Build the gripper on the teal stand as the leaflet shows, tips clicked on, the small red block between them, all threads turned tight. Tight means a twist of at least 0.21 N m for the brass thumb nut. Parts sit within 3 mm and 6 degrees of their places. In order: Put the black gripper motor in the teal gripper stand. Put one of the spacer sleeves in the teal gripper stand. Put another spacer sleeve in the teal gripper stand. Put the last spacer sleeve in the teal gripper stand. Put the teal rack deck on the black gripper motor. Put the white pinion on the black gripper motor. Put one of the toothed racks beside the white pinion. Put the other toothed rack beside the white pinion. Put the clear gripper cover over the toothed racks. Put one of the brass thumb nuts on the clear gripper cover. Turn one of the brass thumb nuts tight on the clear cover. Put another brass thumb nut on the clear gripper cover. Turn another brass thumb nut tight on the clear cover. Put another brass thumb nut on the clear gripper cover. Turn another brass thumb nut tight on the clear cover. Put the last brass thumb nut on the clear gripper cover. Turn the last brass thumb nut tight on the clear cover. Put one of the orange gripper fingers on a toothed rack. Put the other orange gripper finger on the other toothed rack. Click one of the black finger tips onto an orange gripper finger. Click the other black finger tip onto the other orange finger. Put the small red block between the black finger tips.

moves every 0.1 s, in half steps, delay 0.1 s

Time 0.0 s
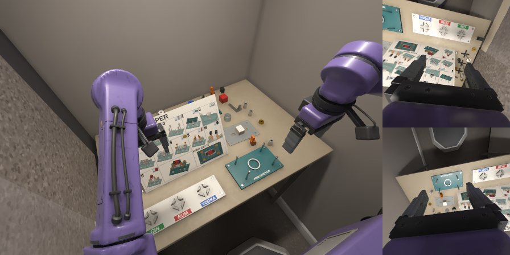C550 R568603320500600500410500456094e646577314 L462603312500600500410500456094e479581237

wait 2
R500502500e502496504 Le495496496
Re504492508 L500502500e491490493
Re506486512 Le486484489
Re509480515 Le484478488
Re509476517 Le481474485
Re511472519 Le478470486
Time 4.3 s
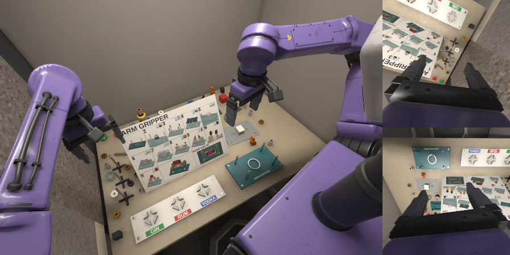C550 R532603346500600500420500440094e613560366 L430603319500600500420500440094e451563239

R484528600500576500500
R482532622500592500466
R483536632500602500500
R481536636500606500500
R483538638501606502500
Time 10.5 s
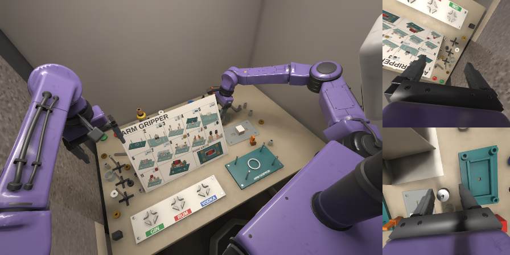C550 R520669412469594485456500590059e611599386 L430603319500600500420500440094e451563239

R529506488
R525508489
R516522494
R507538496
R502552499
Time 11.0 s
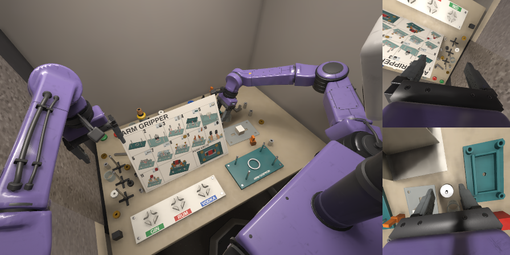C550 R524671410469594485456500590059e616599385 L430603319500600500420500440094e451563239

R500554500
R500546500
R500536500
R500522500
hold
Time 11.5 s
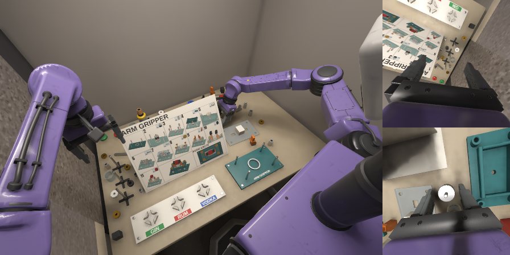C550 R525681410469594484456501590059e614603386 L430603319500600500420500440094e451563239

hold
R500500500500500500460
R500500500500500500460
R500500500500500500460
hold
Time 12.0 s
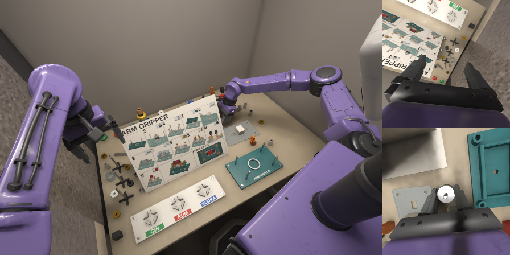C550 R525682410469594484456500590039e614604386 L430603319500600500420500440094e451563239

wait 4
R500464500
R500426500
R500388500
R502368496502498499500
R506362489503492495500
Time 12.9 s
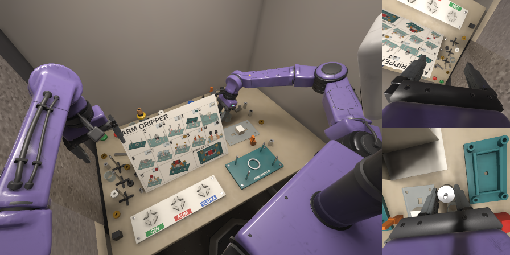C550 R525670410469594485456500590039e616600385 L430603319500600500420500440094e451563239

R514368477506480489500
R527398455513458481500
R540432433520436472500
R549476417528420468500
R554510410532412469500
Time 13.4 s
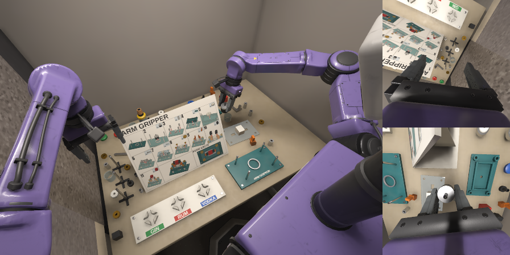C550 R529648402484598488434499575039e618588382 L430603319500600500420500440094e451563239

R555538401528404478500
R556554395521396487500
R558562388510392494500
R557562383503390497500
R556562379493390498500
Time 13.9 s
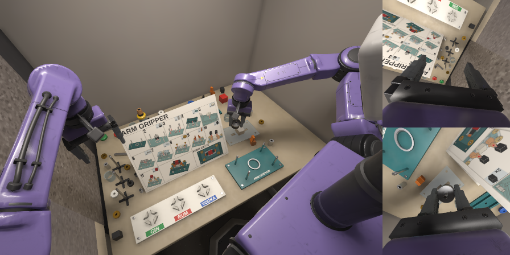C550 R541657380500600500401500512039e622584380 L430603319500600500420500440094e451563239

R556560379483392496500
R554558383471398488500
R554552391466406482500
R549544407466418477500
R543538419470430475500
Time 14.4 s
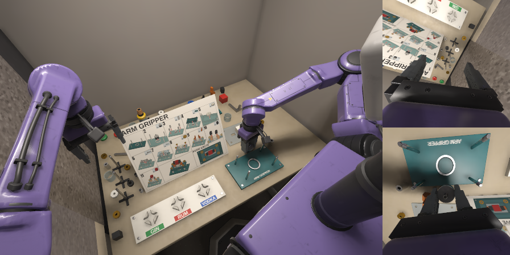C550 R552670356510599487420501440039e625587380 L430603319500600500420500440094e451563239

R534528438477446477500
R524518458485462483500
R514510477492478491500
R506504489496490495500
hold
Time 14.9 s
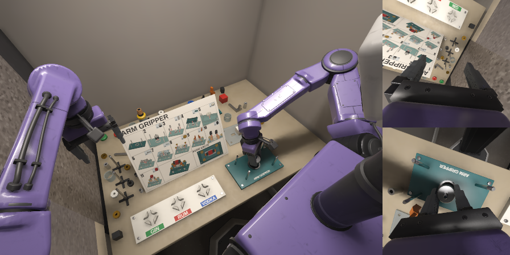C550 R558675345528594481444500417039e614587382 L430603319500600500420500440094e451563239

hold
hold
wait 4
R500508500
R502518499
R502526499
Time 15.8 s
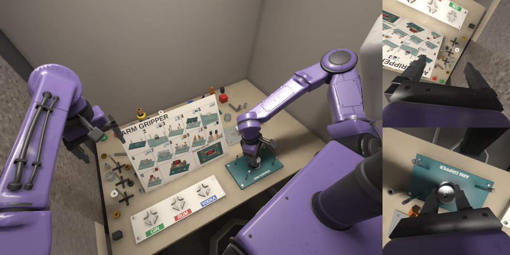C550 R558675345528594481444500417039e613587383 L430603319500600500420500440094e451563239

R502524499
R500516500
hold
hold
hold
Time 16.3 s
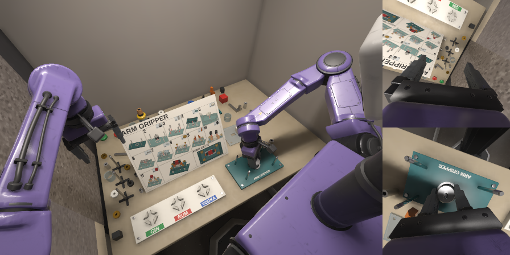C550 R559679345529594481444500417039e612589383 L430603319500600500420500440094e451563239

hold
R500502500500500500510 L482522513501492502500
R500496500 L461546526504486502500
R498468501 L442570540505478503500
R496436511501504502500 L430584548507474505460
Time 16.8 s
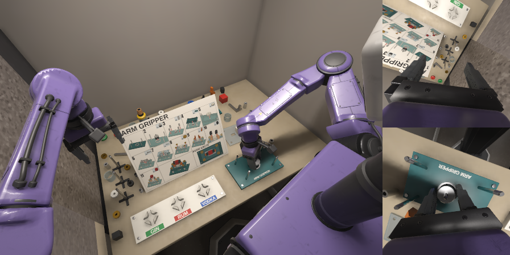C550 R559679345529594481444500417049e612589383 L426607321500600501423500436094e450564240

R488416537504516505500 L423590552507470508460e477536547
R483414568506528510500 L420592552507470508460e478540554
R475426596511538512500 L423594552508470509485e479542555
R471442616512544514500 L424598550508472509500e482544556
R469452626513548512500 L426602549505472509500e486548560
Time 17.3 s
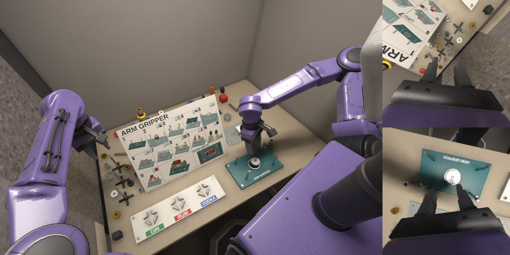C550 R555663357520596481432500427049e622584380 L410626332495600504439500421040e446571251

R469456628515550511500 L427604548505472509500e489552563
R469456628516550510500 L429604546505472509500
R470454630519552510500 L430604545505474509500
R470454630519550510500 L435606544505476509500
R472456629519550507500 L439608540505478509500
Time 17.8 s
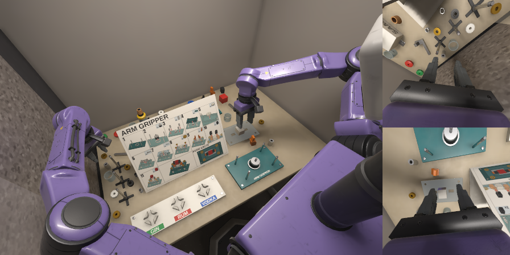C550 R549653384506599487410500457049e627583378 L395648342489599505455500410040e444582265

R472458620518546505500 L450606534504480507500
R476464606517540504500 L460600527504484507500
R482480582515530502500 L472582519502488506500
R488496556511522501500 L481562512
R495504531 L490536506
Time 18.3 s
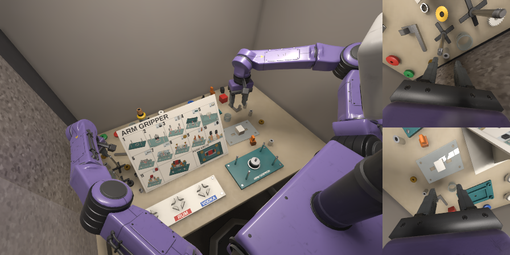C550 R544646407501600498401500485049e622581378 L386669348485599505467500406040e446599279

hold
R500500503501502502500
hold
hold
L500500500
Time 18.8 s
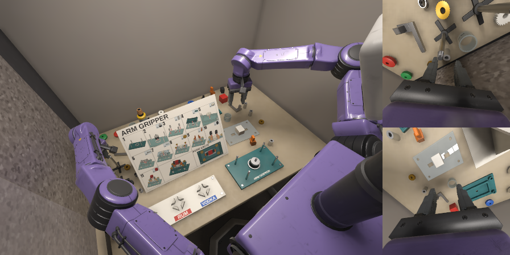C550 R543647409500600500401500489049e621581379 L385672348484599505467500405040e447603282

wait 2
L502520499
L503540497
L503548497
L500540500
L500526500
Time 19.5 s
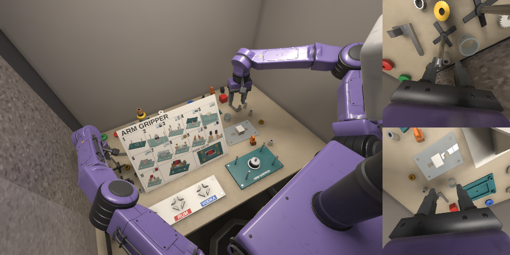C550 R543647409500600500401500489049e621581379 L386677348484599505467500405040e447605282

hold
hold
L500500500500500500460
hold
hold
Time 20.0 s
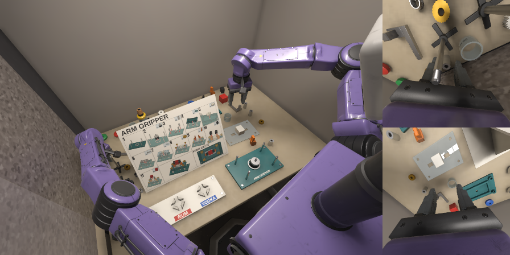C550 R543647409500600500401500489049e621581379 L386680348484599505467500405035e447607282

hold
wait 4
L500464500
L503426497e490456480
L512390489502502499500
L530378479500508497500
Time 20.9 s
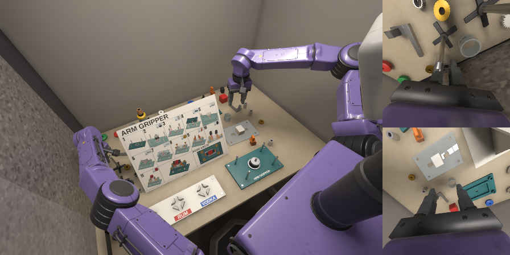C550 R543647409500600500401500489049e621581379 L385676348484598505468500405019e446604281

L555386462498516494500
L581404447495524491500
L603426436492530488500e487416391
L616442430494534487500
L624452429492536485500
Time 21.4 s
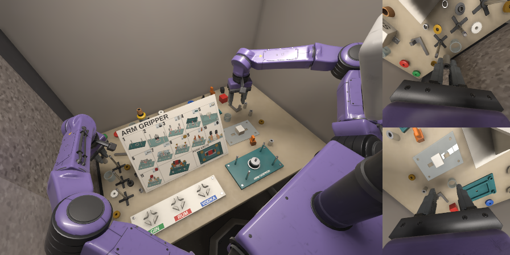C550 R543647409500600500401500489049e621581379 L397654341487599506456500410019e443583264

L626458432491538487500
L632466438488538486500e505472424
L637478444488540486500
L639492452491542489500
L641504461493542492500
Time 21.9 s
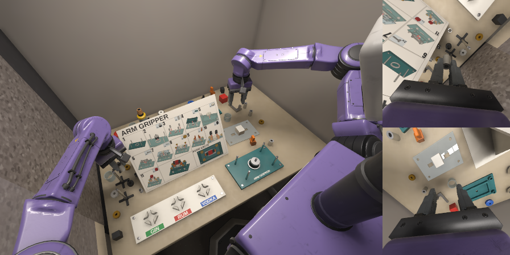C550 R543647409500600500401500489049e621581379 L424645327497600503434500425019e443575245

L644510467495542497500e504490475
L645512474496544498500
L646512484499544498500
L647512491499544498500
L646512499499544498500e515480538
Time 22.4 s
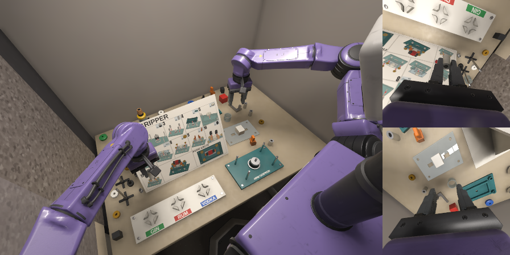C550 R543647409500600500401500489049e621581379 L454646321499600500414499449019e444572239

L647512507499544498500e518480554
L645514514500544497500e522480571
L646512521500544497500e530478583
L645512532506542498500e537480590
L642512543509542498500e542486596
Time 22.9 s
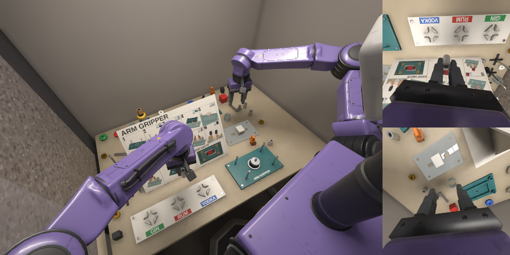C550 R543647409500600500401500489049e621581379 L484649322499600500402499479019e449566251

L640512553511542498500e547492599
L637512558514542498500e553498600
L636512564516540497500e557504599
L632510568516538497500e560512596
L623510567514536495500
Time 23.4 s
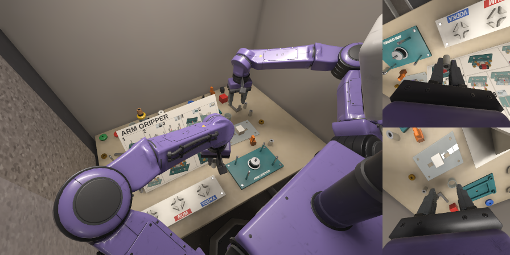C550 R543647409500600500401500489049e621581379 L513651333500600508400499509019e460564272

L614508563512532495500
L590506551510526496500
L567504540507520496500
L540502524e515516526
Le503512513
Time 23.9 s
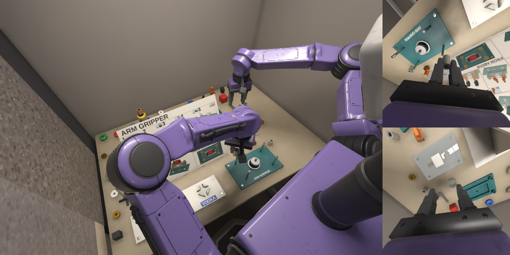C550 R543647409500600500401500489049e621581379 L534652345504599515405499530019e472567287

hold
hold
hold
hold
hold
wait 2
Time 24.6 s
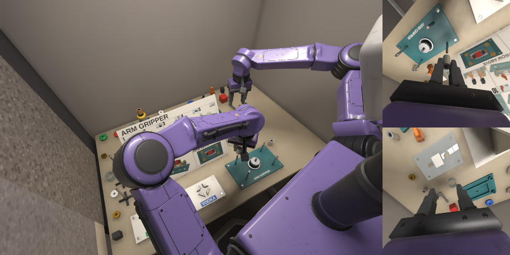C550 R543647409500600500401500489049e621581379 L537653347505599516405500532019e472568289

L499520498
L499540498
L500548497
L500540497
L500524497
hold
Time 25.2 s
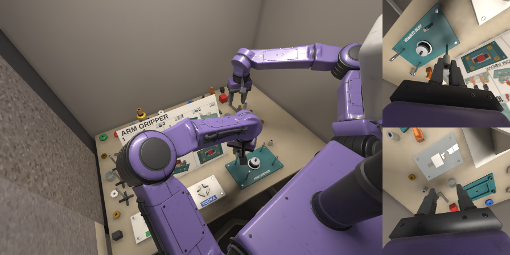C550 R543647409500600500401500489049e621581379 L537659347505599516405500532019e473570291

L500502500
hold
hold
hold
L500530500e496516511
L500558500
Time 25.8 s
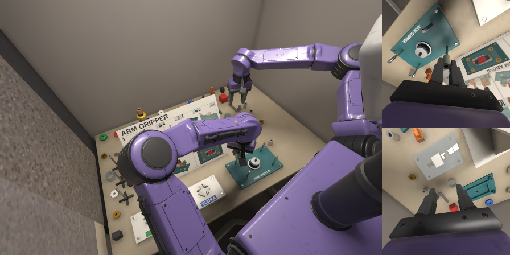C550 R543647409500600500401500489049e621581379 L537661347505599516405500532019e473571292

L500578500
L500578500502500499500
L500564500
L500546500e502522514
L500526500
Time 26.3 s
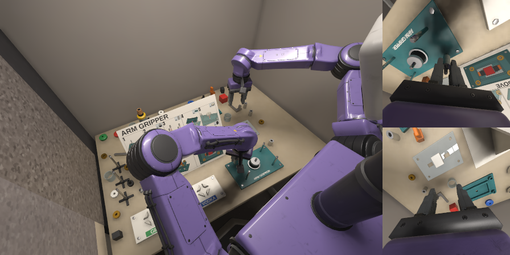C550 R543647409500600500401500489049e621581379 L537674347506599516405500532019e475576297

hold
hold
hold
R483476496 L499504498500500500511
R465452493 L499498498
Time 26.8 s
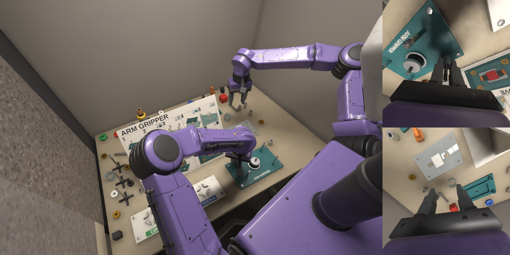C550 R543647409500600500401500489049e621581379 L537677347506598517405500532021e475578298

R447424488 L500468500
R436410485 L499434498
R430400481 L499410498e486464469
R429400480 L500406497e488464468
R423404479 L500420500e490472474
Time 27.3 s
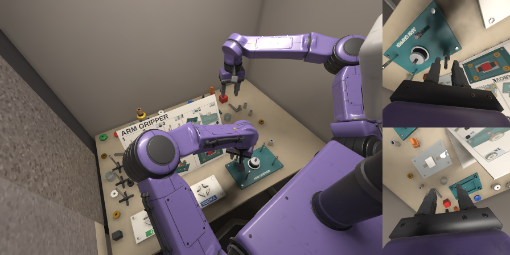C550 R531630407500600500401500489049e611574377 L537667347506598517405500532030e474574295

R416414480 L500442500e496480480
R405428477 L500466500e498490489
R399442477 L500484500
R404458475
R414468477
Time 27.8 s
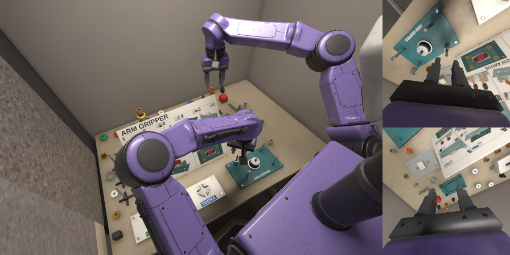C550 R513613402500600499401500489049e592567372 L537657347506598517405500532030e473570290

R434478483
R453484488
R473492494
hold
hold
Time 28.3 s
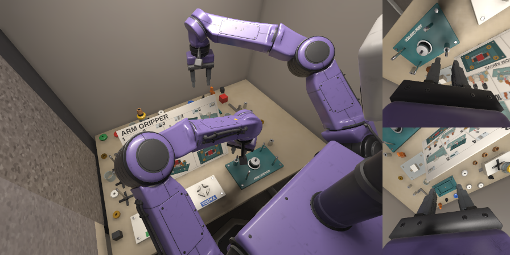C550 R501609399500600500401500489049e577568367 L537657347506598517405500532030e473570290

hold
B500500499
B501500494
B503500484
B505500472
R504500504 L503500503 B507500460
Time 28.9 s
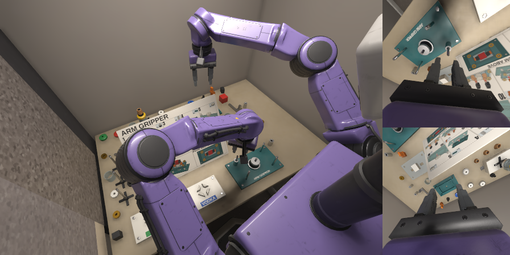C550 R504609401500600500400500492049e579568367 L539657348507598517406500535030e473570293

B509500450
L504500501 B511499442
B512499435
R502500501 B512499430
R503500500 B513499426
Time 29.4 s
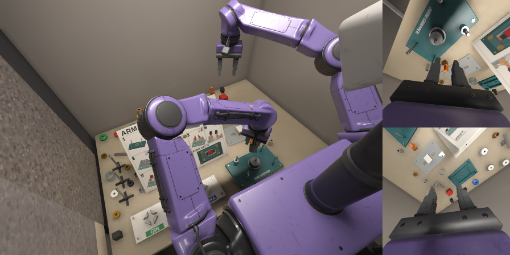C550 R533609416500600500401500514049e596568367 L555657357510598515416500554030e478570315

B514499423
B514499422
R502500501 B513499424
B513499427
B512499432
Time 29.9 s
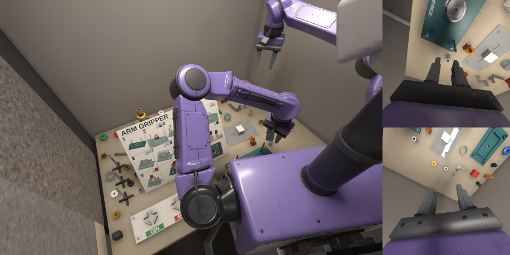C550 R575609426500600500409500541049e621568360 L579657362514598511435500576030e493570344

B511499438
B509499447
B507499456
R496498499 B505499467
B504499478
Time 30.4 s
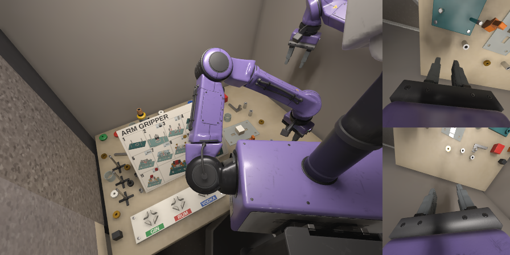C550 R605609425500600500419500559049e638568350 L596657362515598508452500588030e509570363

R494498499 B502500489
R494500499 L496500502
hold
hold
hold
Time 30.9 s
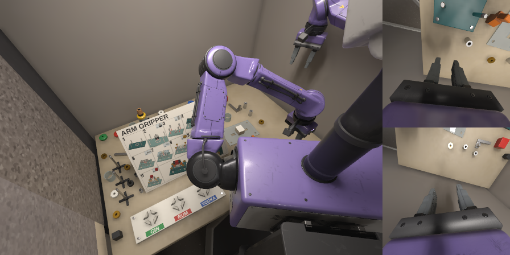C550 R608609425500600500421500561049e641568348 L598657362516598508454500589030e513570366

hold
hold
hold
hold
L485518513498500504500
L470536526495500510500
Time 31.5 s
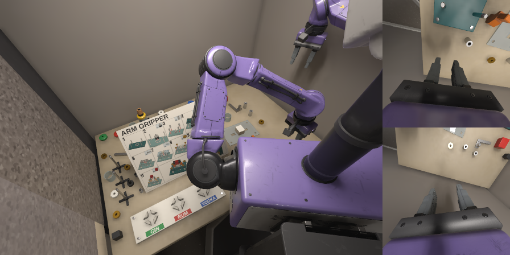C550 R608609425500600500421500561049e641568348 L598657362516598508455500589030e512570366

L455556540493502515500
L446562546491502517511
L446562546491502517500e486542525
L453554540493502515500e488536521
L464542529495502512500e493530515
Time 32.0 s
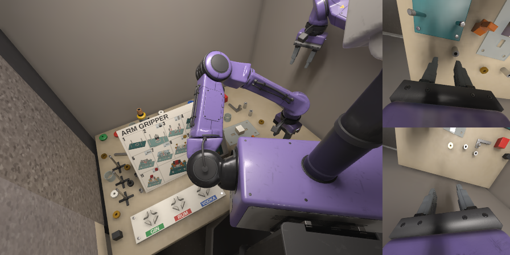C550 R608609425500600500421500561049e641568348 L588669370505600502456501590041e510576370

L476528522497500508500e495518510
L485518511
hold
hold
L500500500
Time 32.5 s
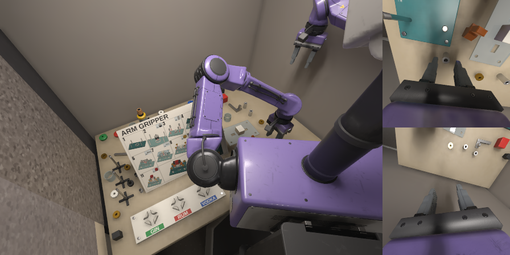C550 R608609425500600500421500561049e641568348 L584674374501600500456500590041e509580372

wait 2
L498516498
L498532498
L498544496
L498546498
L500538500e509524509
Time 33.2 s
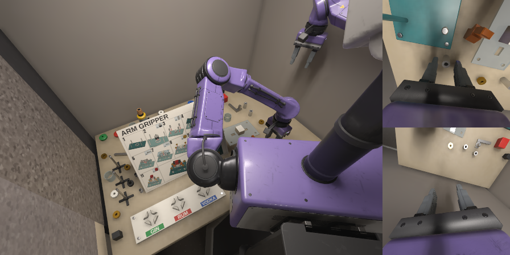C550 R608609425500600500421500561049e641568348 L584679374501600500456500590041e510582373

L500530500
L500518500
hold
hold
L500500498500500500460
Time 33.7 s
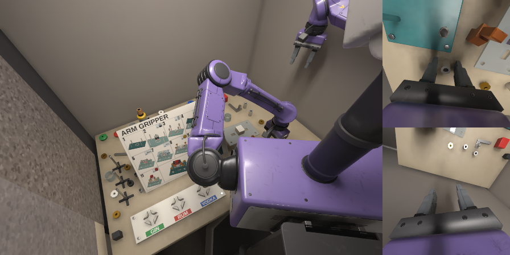C550 R608609425500600500421500561049e641568348 L584684374501600500456500590041e512585374

hold
hold
hold
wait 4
L491466493
L481432486
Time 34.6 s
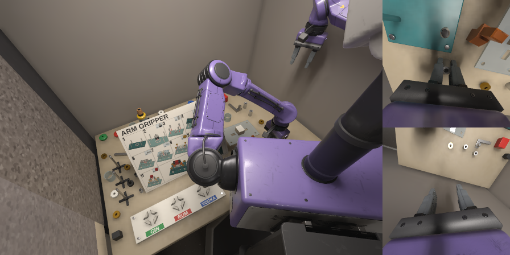C550 R608609425500600500421500561049e641568348 L583684373501600500456500590019e512585374

L466400475e448438476
L455388464e434434471
L447394458e428438466
L445408457e433444464
L451434462e444460469
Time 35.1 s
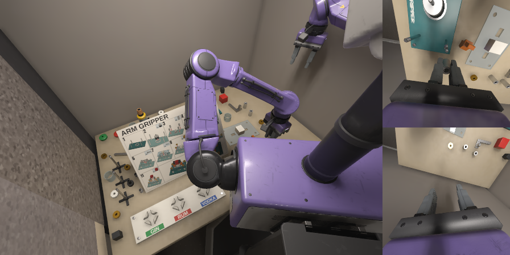C550 R608609424500600500421500561049e641568348 L576664367501600501456500590019e501573369

L460458471
L475478482
hold
L496498496
hold
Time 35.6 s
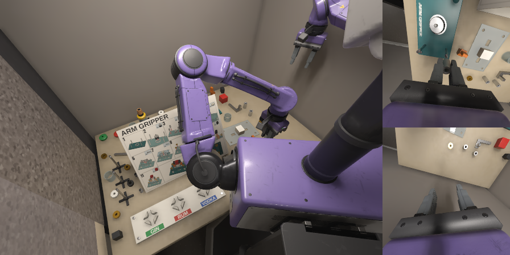C550 R608609425500600500421500561049e641568348 L569656363501600500456500590019e492567365

hold
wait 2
L500518500
L500536500
L500544498
L500538500
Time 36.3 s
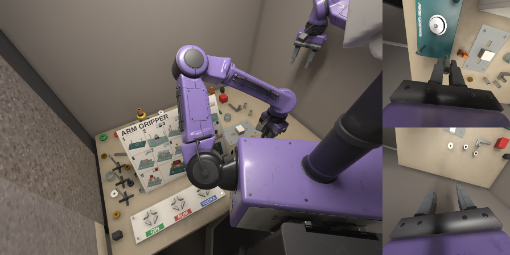C550 R608609424500600500421500561049e641568348 L569659362501600500456500590019e493568365

L500522500
hold
hold
hold
L500530500e509518513
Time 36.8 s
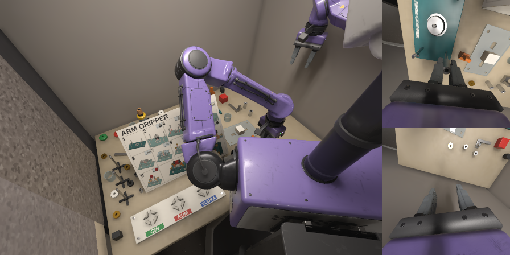C550 R608609425500600500421500561049e641568348 L569664362501600500456500590019e495570367

L500560500e518530522
L500580500e528538524
L500578500e528538522
L502564500e523532518
L502546500
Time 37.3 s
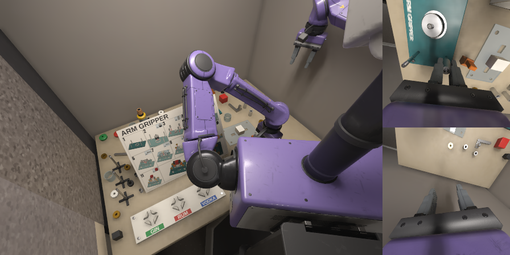C550 R608609425500600500421500561049e641568348 L569675362500600500456500590019e499575370

L500526500
hold
hold
hold
L500500500500500500510
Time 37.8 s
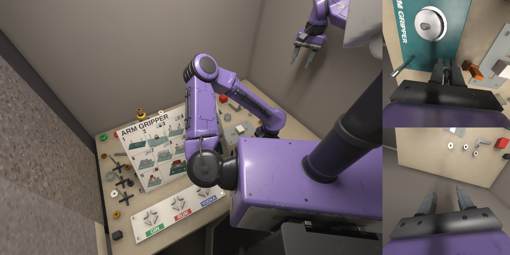C550 R608609425500600500421500561049e641568348 L569681362501600500456500590019e501578372

hold
hold
hold
L500482500
L500448500
L498412502e466460475
